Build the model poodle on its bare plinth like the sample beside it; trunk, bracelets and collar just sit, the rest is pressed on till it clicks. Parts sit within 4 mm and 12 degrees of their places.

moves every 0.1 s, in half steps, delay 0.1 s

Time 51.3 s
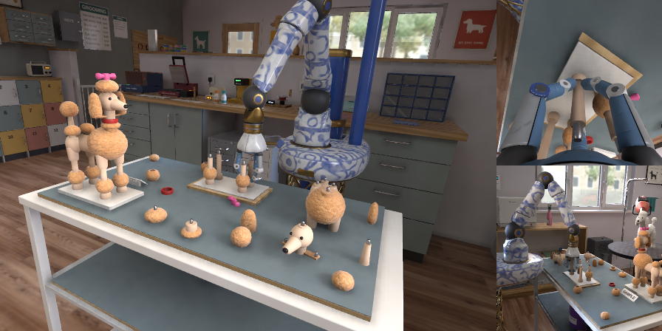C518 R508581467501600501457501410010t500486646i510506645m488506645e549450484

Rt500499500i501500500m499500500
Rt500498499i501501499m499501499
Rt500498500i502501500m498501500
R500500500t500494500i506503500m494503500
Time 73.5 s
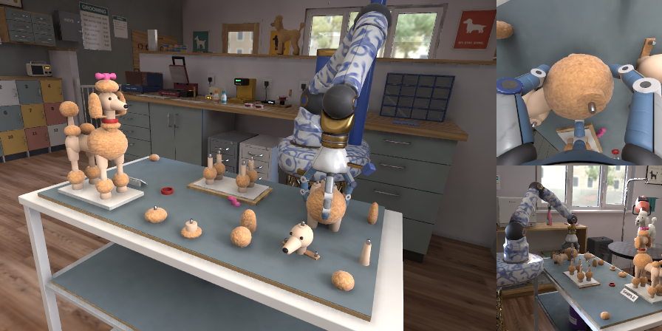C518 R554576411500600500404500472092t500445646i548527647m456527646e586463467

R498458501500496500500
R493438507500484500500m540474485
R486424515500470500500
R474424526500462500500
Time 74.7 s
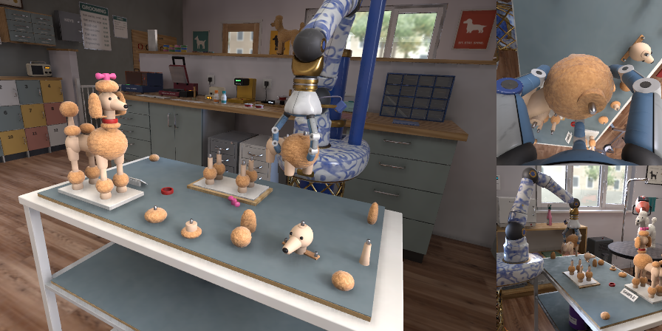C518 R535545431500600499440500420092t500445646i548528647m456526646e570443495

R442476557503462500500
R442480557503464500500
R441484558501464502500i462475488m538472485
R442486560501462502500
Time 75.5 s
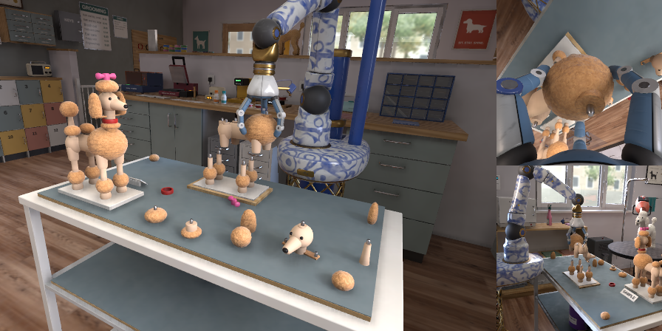C518 R510539456501600500491500400090t500445646i546527647m457527646e561439507

R467510533501478502500i463474488m537470485
R483508517501488502500
hold
hold
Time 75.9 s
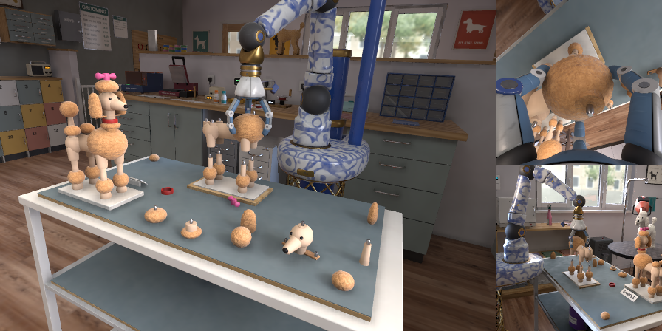C518 R504541462501600500505500400090t500445646i546527647m456526646e560439507

hold
Rt500535493i464474489
hold
hold
R500514497502502503500
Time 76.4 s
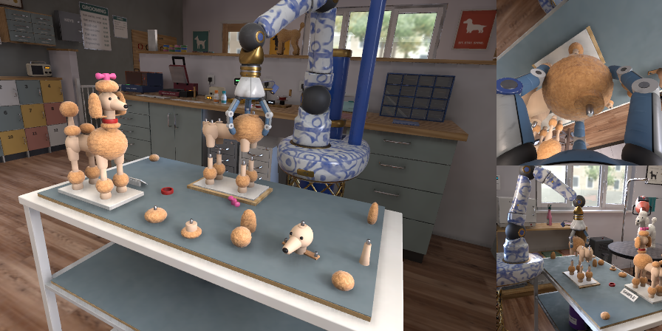C518 R504541461500600500505500400091t500444646i546527647m456526646e560439507

R498528494505504507500i465474489m537470485
R499530496
R499524498
R500522500501500502500
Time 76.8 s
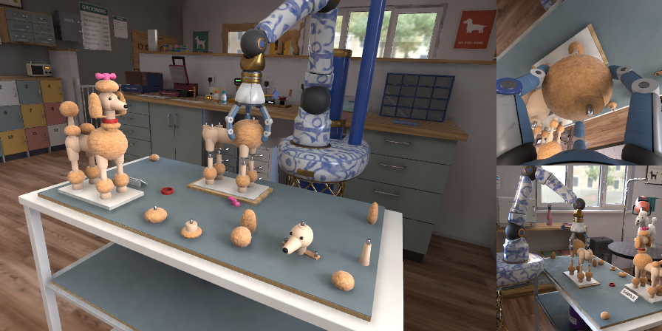C518 R504546461498600502503502400091t500444646i546527647m456526646e560441502

R500522500
R500518500i466475489m536470485
R500514500
hold
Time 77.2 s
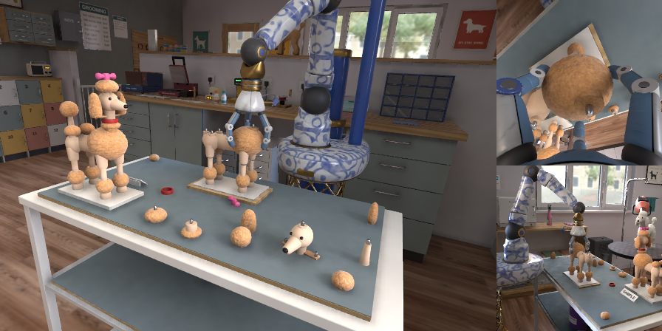C518 R504551461498600503503503400091t500444646i546527647m456525646e560442499

Ri467474490
R498500501
Re504502495
hold
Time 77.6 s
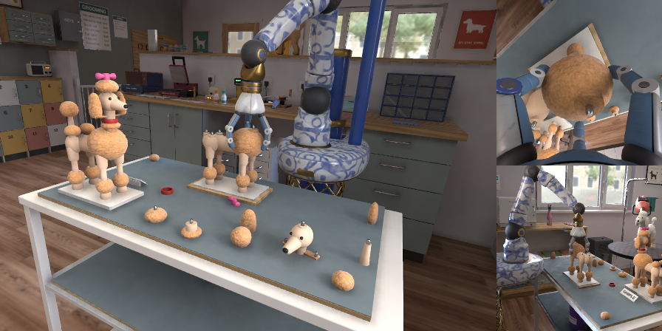C518 R504551461497600503503503400091t500444646i546526647m456525646e560442499

hold
Rt500527496i475482494m530479491
R500498500t500509500i491493500m510491499
Rt500499500i501500500m499500500
Rt500499500i501500500m499500500
Rt500499500i501501500m499500500
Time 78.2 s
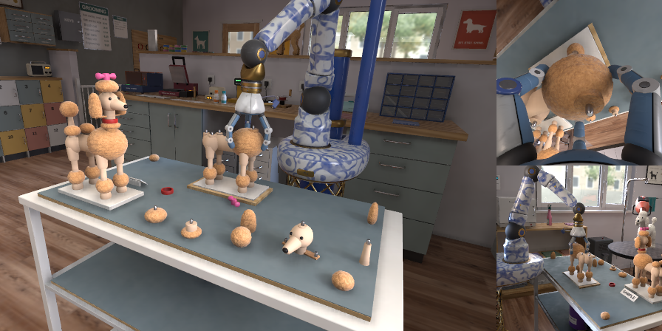C518 R504551461497600503503503400096t500441646i548528647m454527647e560442498

Rt500498500i501501500m498500500
Rt500495500i504502500m494503500
R500500500499500498500t500492500i509504500m488506500
Rt500495500i508504500m490505500
Rt500499500i504502500m495503500
hold
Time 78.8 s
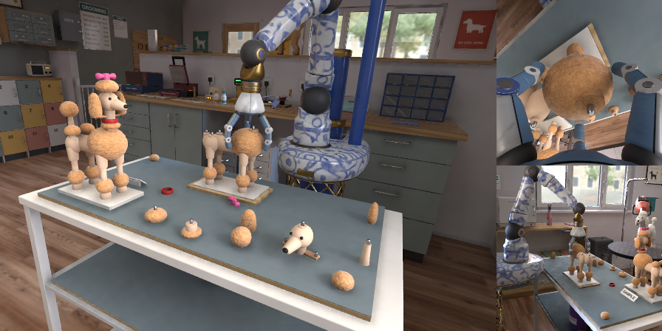C518 R504551461498600502503502400114t500434646i556532647m444532647e560442498

R500490500
R498470501
R500444503t500509501i496498500m504498500
R500416503t500514501i492496500m509495500
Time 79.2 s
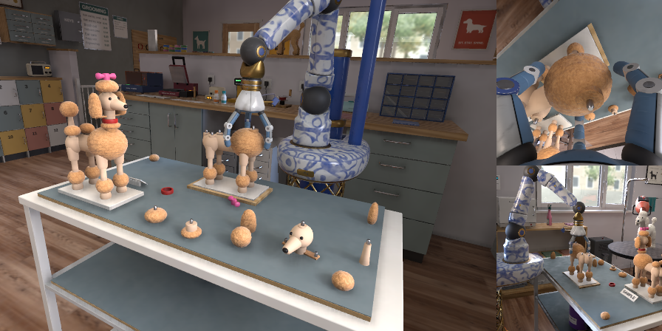C518 R504547461498600502503502400113t500436646i556532647m444532647e561440503

R485410513t500513500i490495500m510494500
R455432536t500507500i490495500m510494500
R427464556i490494500m510494500
R414488565t500501500i490494500m510494500
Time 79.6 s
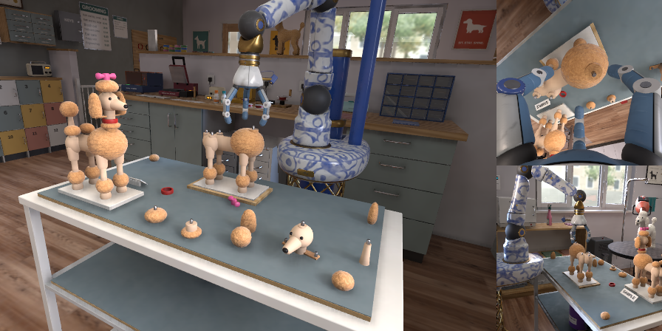C518 R498531465498600502503502400088t500449647i545527647m455526647e559439510

R413504568500500500500t500504500i490494500m510494500
R413512568t500507500i490494500m510494500
R413516568t500511500i495497500m505497500e457520449
R415520567t500512500i495497500m505497500
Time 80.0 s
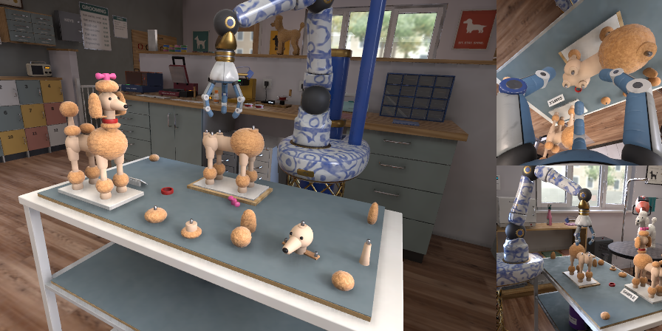C518 R480532480499600502503502400067t500454647i534520647m466519647e552442501

R414524565t500503499i495497499m505497499
R415526567498500501500t500512497i481489494m519489494
R415528567t500502499i498499499m502499499
R416530566t500513497i488493496m512493496
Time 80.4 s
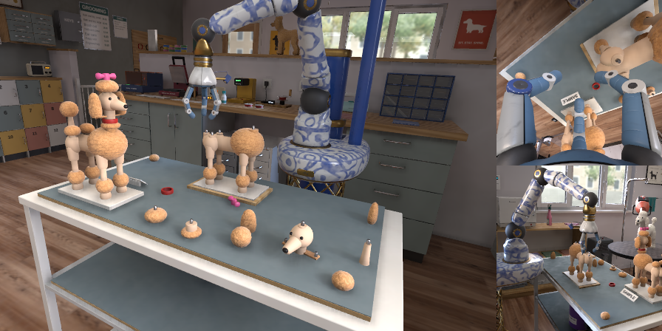C518 R462537494499600501503501400043t500466645i523514645m477513644e537449495

R417534563t500498502i508505503m491505503
R417536563m493504502e416550498
R417538563
R419542562t500498500
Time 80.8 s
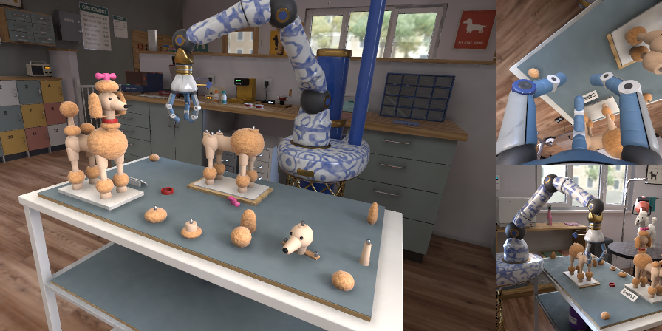C518 R444545507500600501503501400049t500467647i527516646m473516646e519459495

R419546562498500501500
R422548559
R424554558
R427558556
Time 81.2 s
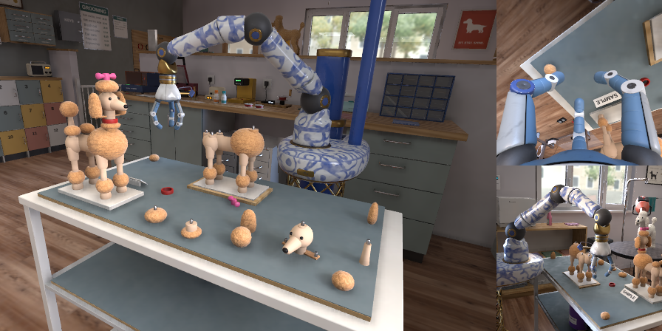C518 R427555521500600500503500400053t500466646i529517647m470517646e502473503

R429566552
R436574547
R449576535
R468568520e468566520
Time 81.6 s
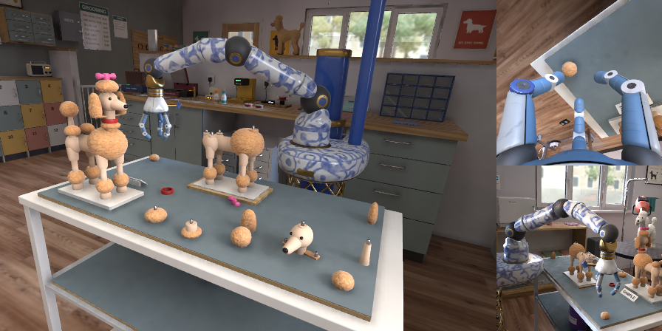C518 R414570532501600500504500400053t500466646i529517647m470517646e489490513

R484550509500502500500
R493524500
hold
hold
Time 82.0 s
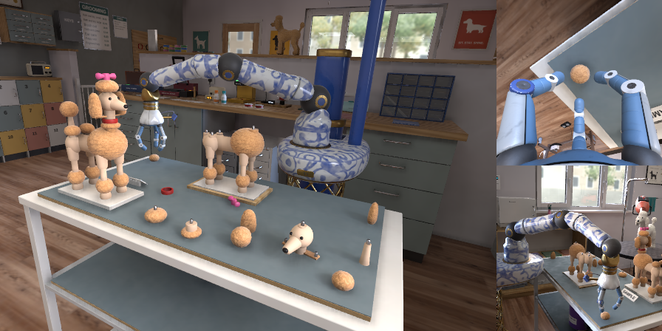C518 R410578534501600500503500400053t500466646i529517647m470517646e487497514

hold
hold
R503514498
R504530495
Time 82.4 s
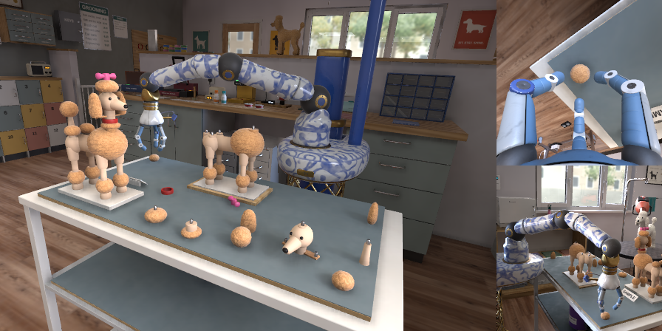C518 R410578534501600500503500400053t500466646i529517647m470517646e487497514

R502540496
R500540500t500502500i497498499m502499500
R500530500t500505500i495497499m504498500
R500520500i495497500
